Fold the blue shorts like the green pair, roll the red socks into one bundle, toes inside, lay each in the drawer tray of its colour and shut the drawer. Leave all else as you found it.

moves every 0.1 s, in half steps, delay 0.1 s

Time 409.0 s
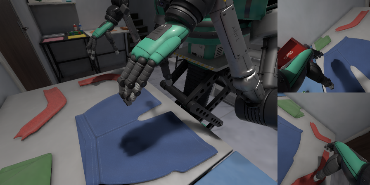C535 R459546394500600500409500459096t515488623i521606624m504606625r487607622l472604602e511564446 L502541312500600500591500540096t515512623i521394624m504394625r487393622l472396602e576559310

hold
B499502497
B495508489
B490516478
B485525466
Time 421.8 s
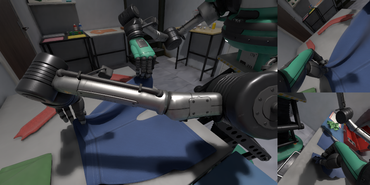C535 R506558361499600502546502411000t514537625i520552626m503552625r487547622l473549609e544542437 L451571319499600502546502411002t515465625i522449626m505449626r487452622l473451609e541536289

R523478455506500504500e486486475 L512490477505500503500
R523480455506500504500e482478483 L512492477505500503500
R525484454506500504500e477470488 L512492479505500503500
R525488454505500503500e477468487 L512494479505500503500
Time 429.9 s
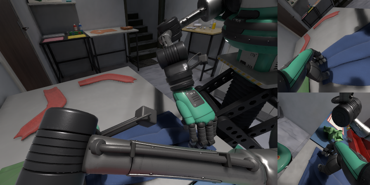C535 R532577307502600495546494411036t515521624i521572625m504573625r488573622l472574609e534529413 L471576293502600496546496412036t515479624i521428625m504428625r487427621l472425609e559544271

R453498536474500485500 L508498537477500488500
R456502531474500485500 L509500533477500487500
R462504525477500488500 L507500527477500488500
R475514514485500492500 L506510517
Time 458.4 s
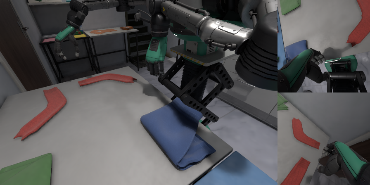C535 R409550406500600500416501446044t515517624i521576625m504577625r488577622l472578609e472496493 L517557379538581545552441562043t515482624i521424625m504424625r487424622l472422609e553519298

B512478521
B506489511
hold
hold
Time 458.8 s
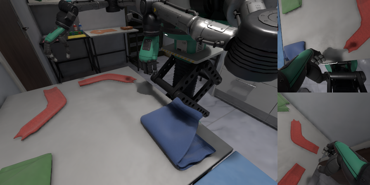C535 R401550402500600501420501441044t515517624i521576625m504577625r488577622l472578609e459496493 L511557382535581547548441565043t515482624i521424625m504424625r487424622l472422609e552519304

hold
hold
hold
R497502499 L488498495497502503500
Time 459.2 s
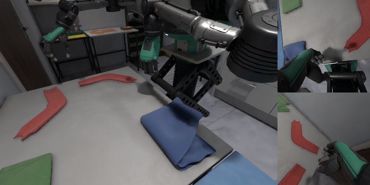C535 R402550402500600501420500441044t515517624i521576625m504577625r488577622l472578609e459496493 L512557381534581547548441565043t515482624i521424625m504424625r487424622l472422609e552519304

R499502496499500503500 L475496487494506506500
R498504492497500505500 L458496480490510509500
R494508494496502506500 L441496475487512513500
R489510491496502506500 L427496469485514518500
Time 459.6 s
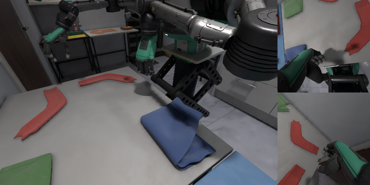C535 R401550401498600500420498441044t515517624i521576625m504577625r488577622l472578609e459497493 L506557378533585542554447565043t515482624i521424625m504424625r487424622l472422609e549518305

R488512489494502506500 L417494464483516520500
R489512487494502508500 L414494463482518521500
R489514487494502508500 L412496463480518523500
R487514487494500508500 L414498461480518523500e480482504
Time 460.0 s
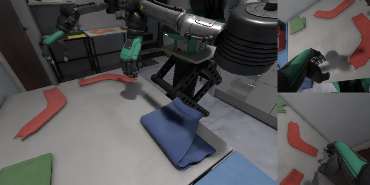C535 R399553399494600496419493442044t515517624i521576625m504577625r488577622l472578609e459498492 L491556372527592530566460564043t515482624i521424625m504424625r487424622l472422609e546516306

R487514487494500506500 L414496461480518523500e482482504
R487514487494502506500 L414496461480518521500e483486506
R487512485494502508500 L412498463482518523500e485492507
R487514485494502508500 L412500463482518523500e485492507
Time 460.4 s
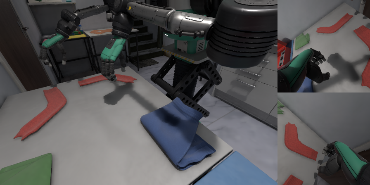C535 R396556396489599492419486443044t515517624i521576625m504577625r488577622l472578609e458500490 L470556362514598513580481558043t515482624i521424625m504424625r487424622l472422609e541512308

R486516483494502508500 L414500463482518523500
R484516484492502509500 L414500463483518525500
R484514484493502511500 L414500463485518526500
R486514482492502513500 L412504463490518526500
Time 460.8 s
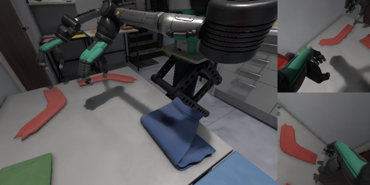C535 R392559392483598488419479445044t515517624i521576625m504577625r488577622l472578609e458503488 L452556354500600500588500548043t515482624i521424625m504424625r487424622l472422609e538512309

R485512480492502513500 L409508465492520526500e492504507
R484512478490502514500 L407512465492520528500e489506510
R484512478490502514500 L405514466492520528500e485512513
R484516478492502513500 L406520470492520528500e483518518
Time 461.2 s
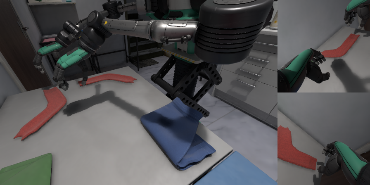C535 R389561388475595483421470447044t515517624i521576625m504577625r488577622l472578609e457506486 L435557348485599495592516537043t515482624i521424625m504424625r487424622l472422609e536513311

R482516478492502513500 L408524469492520528500e480522521
R482516478492502513500 L411526472492520528500e477522526
R484522482492502513500 L415530473492520528500e474526530
R482522485490502514500 L419532478492520528500
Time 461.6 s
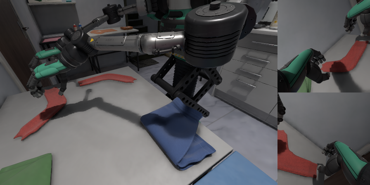C535 R386565384466592478423460450044t515517624i521576625m504577625r488577622l472578609e457511482 L416561341467594493591534522043t515482624i521424625m504424625r487424622l472422609e532516315

R482528489492502513500 L428538479493518525500
R484534490494502508500 L440542484497512518500
R487540494497500505500 L454548488
R492538494 L467544494
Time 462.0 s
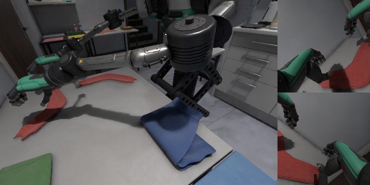C535 R382570381459587474426451453044t515517624i521576625m504577625r488577622l472578609e459518478 L400568337452588494587548510043t515482624i521424625m504424625r487424622l472422609e526521323

R495530497 L478536497
R497516499 L489522499
hold
hold
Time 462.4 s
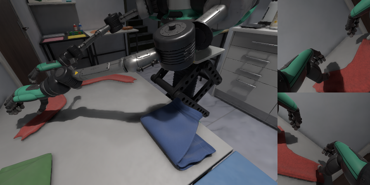C535 R380576380458587473427450453044t515517624i521576625m504577625r488577622l472578609e460523475 L395575336451587495586549509043t515482624i521424625m504424625r487424622l472422609e521524331

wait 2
R500500500
L500500500
R500506500e499496496 L500506500
R500512500 L500512500
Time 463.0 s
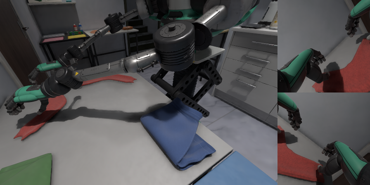C535 R380577380458587473427450453044t515517624i521576625m504577625r488577622l472578609e460522475 L395575336451587495586550510043t515482624i521424625m504424625r487424622l472422609e521525332

R500516500 L500516500
R502518499 L500516500
R502516499 L501516502
R500516500 L502516499
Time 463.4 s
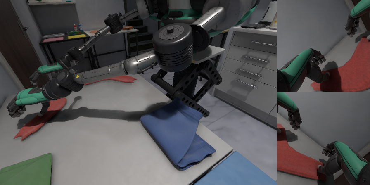C535 R380580380458587473427450453044t515517624i521576625m504577625r488577622l472578609e460524474 L394579336451587495586550510043t515482624i521424625m504424625r487424622l472422609e520527334

L502512499
L500506500
R500504500
Lt500503501
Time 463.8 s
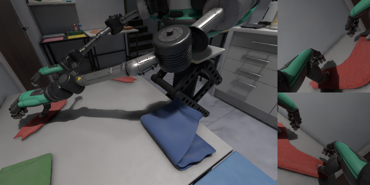C535 R380581380458587473427450453043t515519624i521576625m504577625r488577622l472578609e461525473 L395580336451587495586550510040t515479624i521424625m504424625r487424622l472422609e520527334

Rt500498501 Lt500504501
R502502499 L504504499
R506504500t501497501 L512506498t500505501
R515506499500498500500t501496500 L523506501
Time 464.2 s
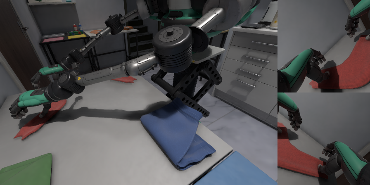C535 R381581380458587473427450453041t514520624i521576625m504577625r488577622l472578609e461525474 L395580336451587495586550509039t515478624i521424625m504424625r487424622l472422609e521528333

R525506498499496498500 L536506501500502500500t500507501
R532506496501496497500t501493500 L547506502499502498500t500508501
R535506497501496497500 L549504501t500509501e542506455
R535506497502494499500t501492501 L549504503t500510500
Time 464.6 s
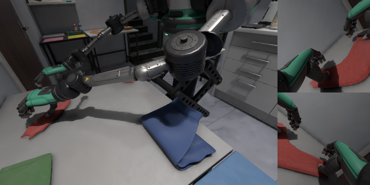C535 R387581379459587472428451451041t515520624i521576625m504577625r488577622l472578609e461525477 L404580337451587495587549509040t515479625i521424625m504424625r487424622l472422609e529530325

R535506497 L547504504499502498500
R535506497501494497500t501492501 L547506504t500509500
R535508497t501491501 L549506501501502497500
R535508497499494498500 L549506503t500507501
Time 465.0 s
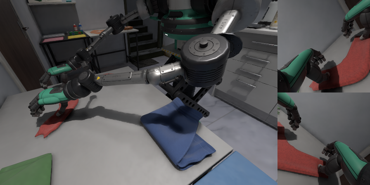C535 R393581379461588472429452449042t515520624i521576625m504577625r488577622l472578609e461525480 L413580338452587495587549508043t515482624i521424625m504424625r487424622l472422609e537531318

R536508495t501490501e502498512 L549506503
R530508496502496499500e501496508 L543506503499502498500
R524508496502496499500 L532506502
R516508499t502490501 L521506501
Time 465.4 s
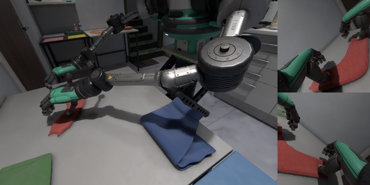C535 R399581378462588471430452447043t514519624i521576625m504577625r488577622l472578609e461525482 L421580338452588496587548507044t515483625i521424625m504424625r487424622l472422609e543532315

hold
Rt502489501
Lt500506500
hold
R502510499t502489500
R506510500 L508506499
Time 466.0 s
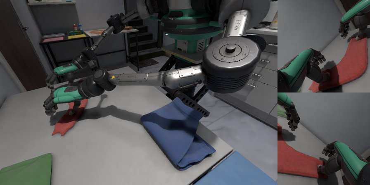C535 R400581378462588471431452446043t515518625i521576625m504577625r488577622l472578609e462524483 L423580339452588496588548507043t515482624i521424625m504424625r487424622l472422609e545532313

R514510498501498497500 L517506501t500505500
R522510497 L530506501
R528510497501496497500 L539506502501502497500
R535510497500494500500 L547504504t500505501e536492480
